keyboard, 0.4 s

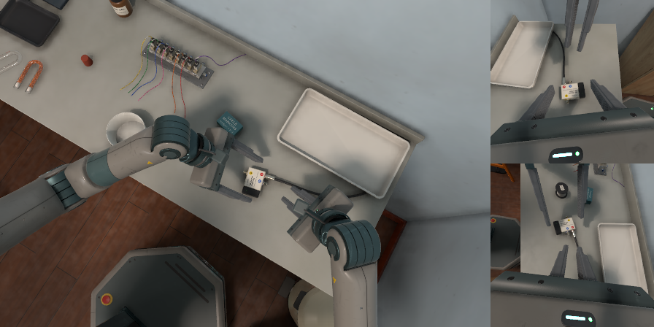R 110 837 99, -27 87 41, 67 -13 73, 22. L 15 871 148, 61 77 -19, -28 -1 -96, 92. Camera 940, 0 98 21, 100 0 0

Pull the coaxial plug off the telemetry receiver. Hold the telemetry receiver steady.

R> a18 f26 w33 k6 q15 l1 L> d4 f3 e1
